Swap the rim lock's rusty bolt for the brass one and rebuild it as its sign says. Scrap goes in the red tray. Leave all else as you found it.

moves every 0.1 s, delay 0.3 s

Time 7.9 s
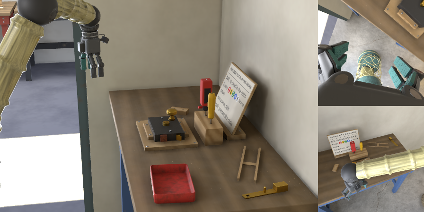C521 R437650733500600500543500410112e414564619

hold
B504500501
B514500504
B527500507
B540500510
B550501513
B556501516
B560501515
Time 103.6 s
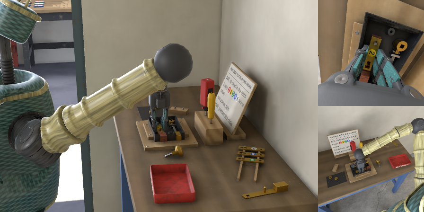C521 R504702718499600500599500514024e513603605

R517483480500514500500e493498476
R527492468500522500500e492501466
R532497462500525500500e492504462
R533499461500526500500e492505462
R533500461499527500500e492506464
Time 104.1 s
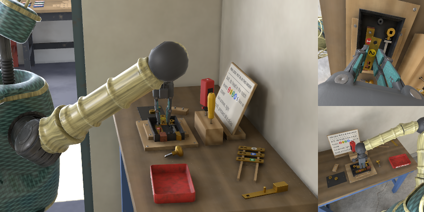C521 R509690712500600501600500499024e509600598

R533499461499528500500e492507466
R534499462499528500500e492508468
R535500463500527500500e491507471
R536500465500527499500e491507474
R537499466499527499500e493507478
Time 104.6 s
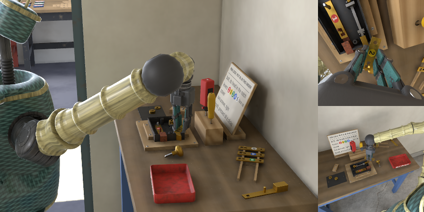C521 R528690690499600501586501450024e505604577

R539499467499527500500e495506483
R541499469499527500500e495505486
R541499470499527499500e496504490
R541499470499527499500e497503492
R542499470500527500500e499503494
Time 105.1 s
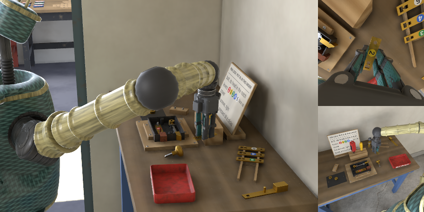C521 R548690670499600501550501414024e501608563

R542500470500527500500e500503496
R542503470499527499500e501503499
R539507472499526499500e503504501
R530517479499520499500e505506501
R520526486499512499500
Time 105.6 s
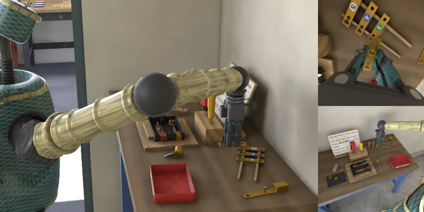C521 R571690653499600501501501400024e500611558

R509526493500506499500
R502518499500502499500
R499508501
hold
hold
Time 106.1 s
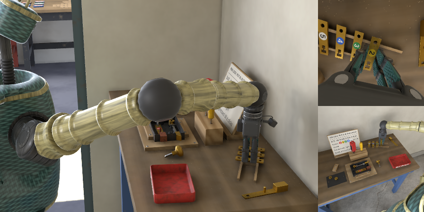C521 R582701644500600500474500403024e502615558

hold
R500505500
R500511500
R500512500
R499507501e502505499
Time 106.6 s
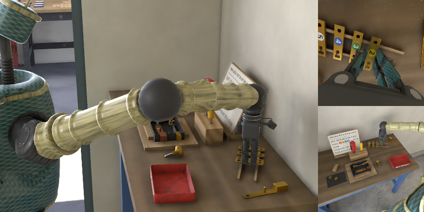C521 R582703644500600500475500403024e503615559

R499502501
R499503501500500500507
hold
hold
hold
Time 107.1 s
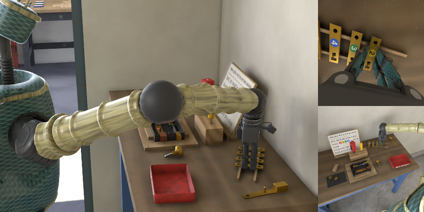C521 R582707644500600500475500403024e504617559

hold
hold
R499491500
R498480501
R495469505500497500500e494491499
R490467509500493500500e494491499
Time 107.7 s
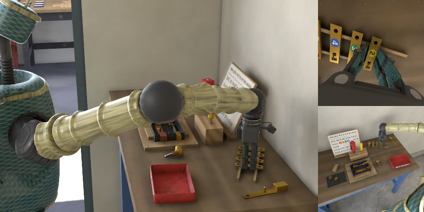C521 R582706644500600500475500403031e504617559

R481472518500487500500e495491501
R472479526500480500500e497491504
R466489531499476500500e499493506
R464496533500475500500e501494508
R465500533500475501500e503496510
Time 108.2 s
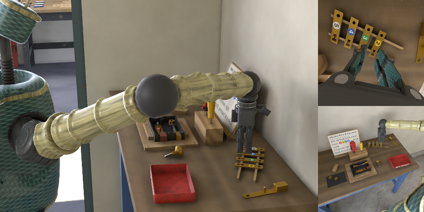C521 R576692650500600500490500401031e501612559

R465500532500475501500e504496511
R464500533500475500500e504496512
R464500533500475500500e504495514
R465500533500475501500e505495516
R465500533500475501500e506495517
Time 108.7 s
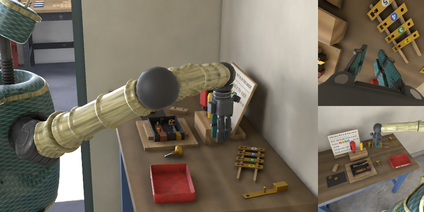C521 R557690668500600500537500407031e501609563

R465500533501475500500e506495518
R465500533501475500500e506494520
R464500532500475501500e506495523
R465500533500475501500e506495524
R465500533501475500500e506495525
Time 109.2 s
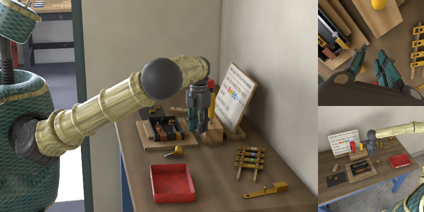C521 R538690686501600500576499435031e504605573

R465500532501475500500e506495527
R464500532500475501500e506496529
R465500532500475501500e506497530
R468500531500476500500e506497529
R471501527501479500500
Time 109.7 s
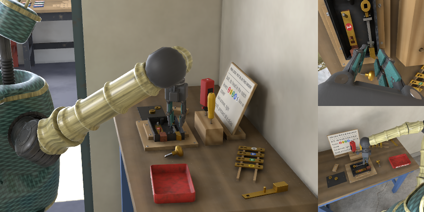C521 R519690704501600500597499478031e507602587

R481504518501487501500
R490507509500493501500
R497505503
hold
hold
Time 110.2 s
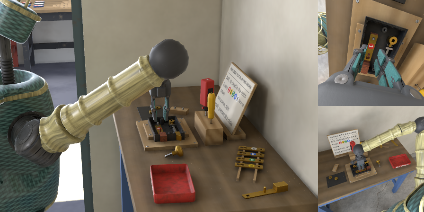C521 R505691718500600500599500513031e510600602

hold
hold
R500510500
R500519500501501500500
R500522500e506509503
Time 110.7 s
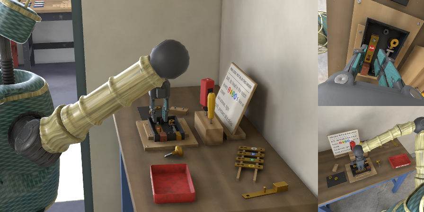C521 R504692718500600500599500515031e510600603

R500519500e506509504
R499514500e504506504
R499509501e503503503
R500504500
R500502500
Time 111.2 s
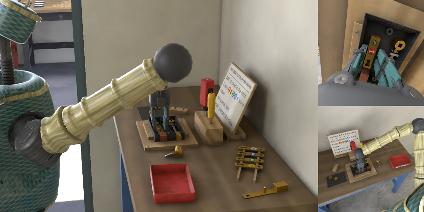C521 R504701718500600500599500514031e513603605

R500502500500500500492
hold
hold
hold
hold
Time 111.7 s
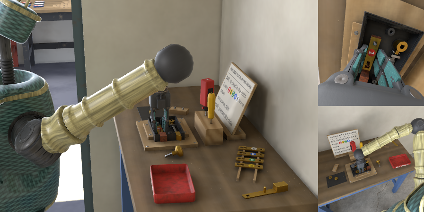C521 R504703718500600500599500514024e513604606

hold
R500490500
R500479500
R500473500500501499500
R503474497500503499500e493493491
R512480487500509500500e494498481
R522486475500517500500e494500471
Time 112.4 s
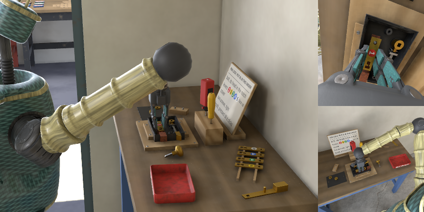C521 R504697718500600500599500514024e512602604

R529492467500522500500e494502465
R533498464500524500500e493505464
R534500463500525500500e492506464
R534499462499526500500e493507466
R534499462499526500500e492506468
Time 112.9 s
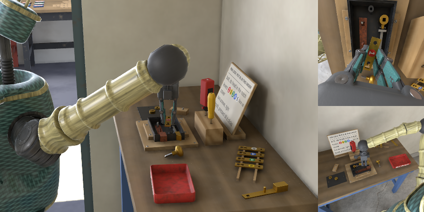C521 R515689706500600501599500487024e508601592

R534499462500526500500e491507469
R534499462500525499500e492509470
R534499462499525499500e492509473
R534500463499526500500e492508476
R534499463499526500500e492508477
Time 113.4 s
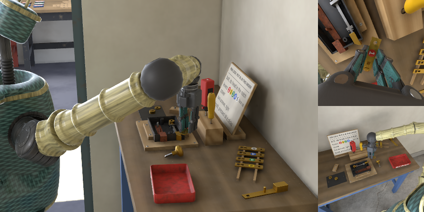C521 R533689685500600501581501441024e504605573

R534499462499525499500e492508478
R534499462499525499500e493508480
R534499463500526500500e493508482
R534499463500526500500e494508484
R534499462499526499500e494507486
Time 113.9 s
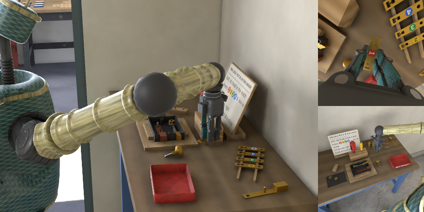C521 R552690663500600500544500410024e500611558

R534500462499525499500e495506489
R533504464499525500500e497506491
R531509466499523500500e499507493
R524519475499517499500e502509495
R514526486500510499500
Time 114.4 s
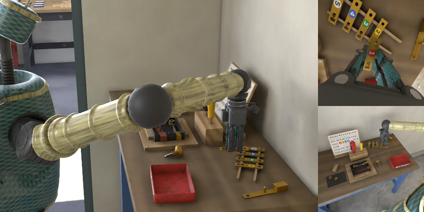C521 R570690642500600501497501400024e496616549

R506523495500505499500
R501515499
R499507500
hold
hold
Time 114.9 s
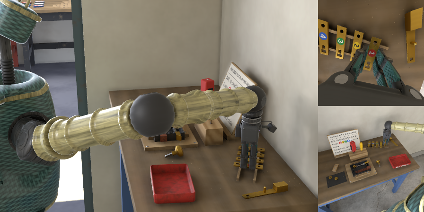C521 R579701633500600501474501403024e497620547

hold
hold
hold
R499499501
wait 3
R499505501
R499510501
R499510501
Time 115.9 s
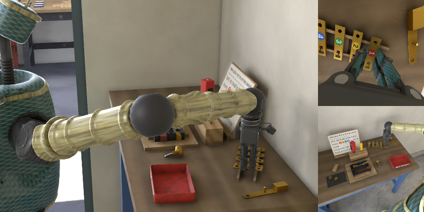C521 R579702633500600500474500403024e498621547

R499507501500501500500
hold
R500500501500500500507
R500500500
hold
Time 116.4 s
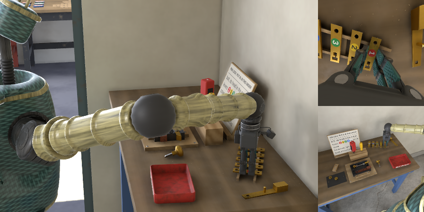C521 R579707633500600500474500404024e498621547

hold
hold
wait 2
R499489501e499499499
R498477502500499500500e497496499
R494469506500496500500e495491500
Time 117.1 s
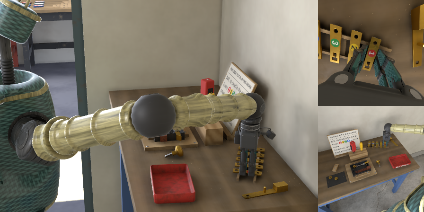C521 R579707633500600500473500404031e498622547

R489468511499492500500e495489502
R480475521499485500500e497490504
R472484529500479500497e499491506
R468492533500476500500e501492508
R467497534500475500500e503494509
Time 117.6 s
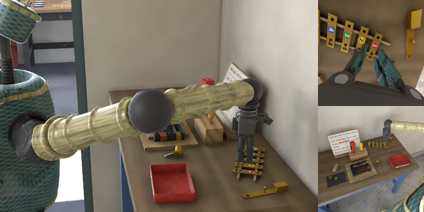C521 R576694636500600500483500402031e497618547

R467500534500475500500e504495511
R467500534500475501500e505494512
R466500534500475501500e506493514
R466500534500475500500e506493515
R466500534500475500500e506493517
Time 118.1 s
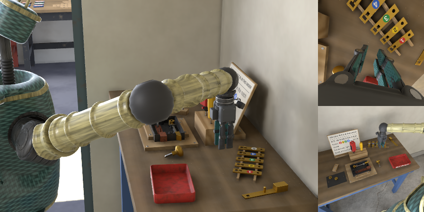C521 R558691655501600499528499404028e497614552

R467501534501475501500e507493519
R467500534501475501500e507492520
R467500534500475501500e508492522
R467500534500475501500e508493525
R467501534500475500500e508493525
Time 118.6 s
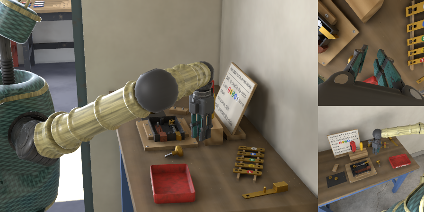C521 R540691673501600500570499428028e501609561

R467501534501475500500e508493527
R467500534501475501500e508493528
R467500534500474501500e507493530
R467500534500475501500e507494531
R470500532501477500500e507496530
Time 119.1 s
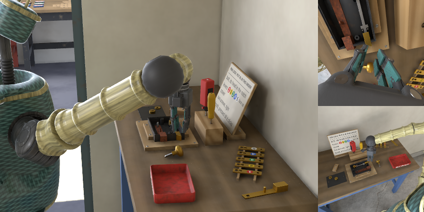C521 R522691692501600499595499469028e505604576

R474501527501480500500e506497527
R482505518500487501500e505500519
R491508509500493501500
R497506503
hold
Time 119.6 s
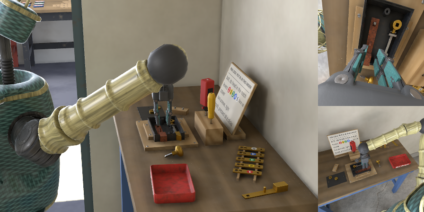C521 R506691709501600499599499511028e508601592

R500500500
hold
hold
hold
hold
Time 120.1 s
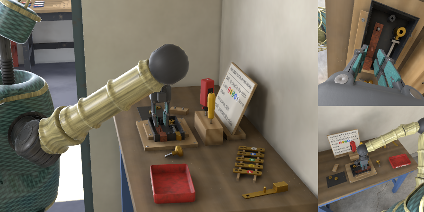C521 R505693710500600499599500515028e509602595

hold
R500500500
R500501500
hold
R500500500
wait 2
R500510500
R500520500501499500500
R500521500
